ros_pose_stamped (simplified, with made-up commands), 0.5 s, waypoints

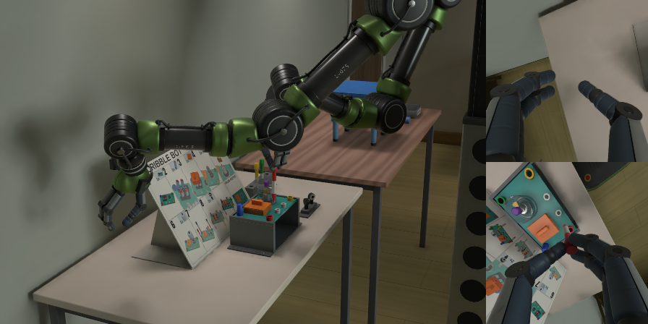R 409 167 1001, -5 2 -100, -87 49 5, 2, tips 0 -8 144, 12 11 146, -12 11 146. L 639 552 952, 37 11 -92, -33 -91 -24, 30, tips 0 24 145, 12 -23 147, -12 -23 146. Base. Camera -260 1708 1579, 42 -85 -32, -90 -43 -2
right_pose: {position: {x: 0.4094, y: 0.1669, z: 1.0014}, orientation: {x: 0.502, y: -0.864, z: -0.021, w: 0.014}}
right_gripper: {position: 0.0022}
right_thumb: {thumb_x: 0.0000, thumb_y: -0.0083, thumb_z: 0.1440}
right_index: {index_x: 0.0115, index_y: 0.0107, index_z: 0.1458}
right_middle: {middle_x: -0.0115, middle_y: 0.0113, middle_z: 0.1461}
left_pose: {position: {x: 0.6385, y: 0.5521, z: 0.9523}, orientation: {x: -0.962, y: 0.189, z: -0.172, w: 0.093}}
left_gripper: {position: 0.0300}
left_thumb: {thumb_x: 0.0000, thumb_y: 0.0238, thumb_z: 0.1453}
left_index: {index_x: 0.0115, index_y: -0.0234, index_z: 0.1465}
left_middle: {middle_x: -0.0115, middle_y: -0.0231, middle_z: 0.1464}
base: {forward: 0.0000, left: 0.0000, turn_left: 0.000}

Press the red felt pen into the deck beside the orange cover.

right_pose: {position: {x: 0.4134, y: 0.1917, z: 0.9897}, orientation: {x: 0.502, y: -0.864, z: -0.027, w: 0.016}}
right_gripper: {position: 0.0000}
right_thumb: {thumb_x: 0.0000, thumb_y: 0.0122, thumb_z: 0.1327}
right_index: {index_x: 0.0115, index_y: -0.0062, index_z: 0.1378}
right_middle: {middle_x: -0.0115, middle_y: -0.0064, middle_z: 0.1378}
left_pose: {position: {x: 0.6384, y: 0.5517, z: 0.9526}, orientation: {x: -0.962, y: 0.189, z: -0.172, w: 0.093}}
left_gripper: {position: 0.0297}
left_thumb: {thumb_x: 0.0000, thumb_y: 0.0234, thumb_z: 0.1452}
left_index: {index_x: 0.0115, index_y: -0.0238, index_z: 0.1467}
left_middle: {middle_x: -0.0115, middle_y: -0.0225, middle_z: 0.1465}
